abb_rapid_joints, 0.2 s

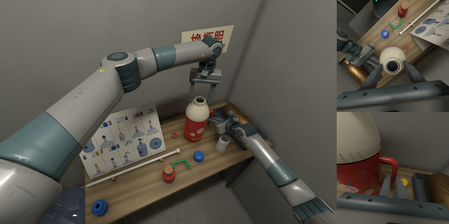R joints 26 30 -33 91 -137 39 -5, 753 -177 105, 72 46 -52, 53 -85 0, 15. L joints 89 -2 -87 58 -92 92 -123, 699 -86 295, 0 0 -100, 5 100 0, 76. Torso joints 888. Base. Camera 138 7 765, 70 8 -71, 12 -99 0
T_ROB_R: MoveAbsJ [25.6,30.2,-32.9,91.4,-137.2,39.1,-5.1], vmax, fine, tool0;
T_ROB_R: g_MoveTo 15.3;
T_ROB_L: MoveAbsJ [89.1,-2.2,-87.4,58.0,-92.4,91.5,-122.5], vmax, fine, tool0;
T_ROB_L: g_MoveTo 76.4;
Set_torso [888.0];
Set_base [0.0,0.0,0.0];

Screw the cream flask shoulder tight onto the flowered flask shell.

T_ROB_R: MoveAbsJ [25.6,30.1,-32.9,91.3,-137.3,39.3,-5.0], vmax, fine, tool0;
T_ROB_R: g_MoveTo 0.2;
T_ROB_L: MoveAbsJ [89.0,-2.2,-87.2,57.7,-92.6,91.8,-86.2], vmax, fine, tool0;
Set_base [0.0,-0.1,0.0];
